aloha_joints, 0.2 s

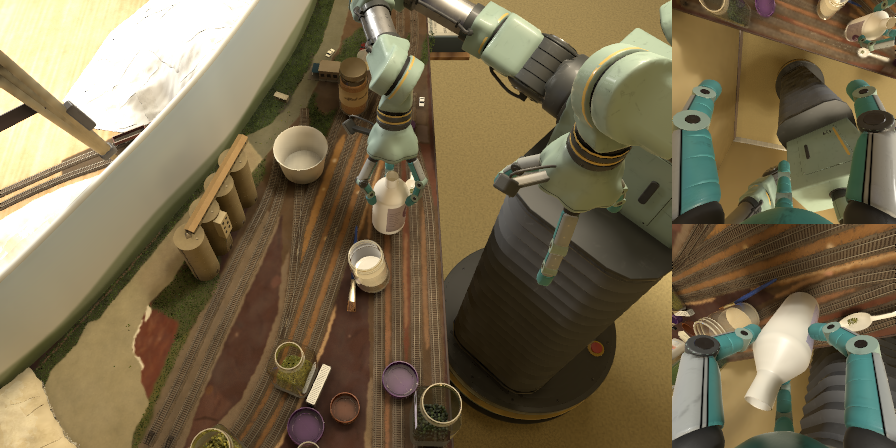R joints -38 100 49 142 -106 82 51, 344 -293 1062, 27 26 -93, -94 29 -19, 62, tips 0 -38 146, 34 19 146, -34 20 146. L joints 140 9 -91 78 -92 134 -64, 364 -5 1358, 0 0 -100, 0 -100 0, 142, tips 0 82 147, 71 -41 147, -71 -41 147. Torso joints 394. Camera 801 89 2031, -31 -37 -88, -73 69 -3
[2.446, 0.163, -1.584, 1.360, -1.598, 2.338, -1.120, 1.00, 0.000, 0.082, 0.147, 0.071, -0.041, 0.147, -0.071, -0.041, 0.147, -0.656, 1.740, 0.854, 2.472, -1.853, 1.439, 0.887, 0.43, 0.000, -0.038, 0.146, 0.034, 0.019, 0.146, -0.034, 0.020, 0.146, 0.394]

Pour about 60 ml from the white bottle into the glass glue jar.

[2.446, 0.163, -1.583, 1.361, -1.598, 2.337, -1.119, 1.00, 0.000, 0.082, 0.147, 0.071, -0.041, 0.147, -0.071, -0.041, 0.147, -0.619, 1.745, 0.874, 2.462, -1.817, 1.475, 0.867, 0.31, 0.000, -0.011, 0.137, 0.001, 0.001, 0.131, -0.002, 0.000, 0.131, 0.394]
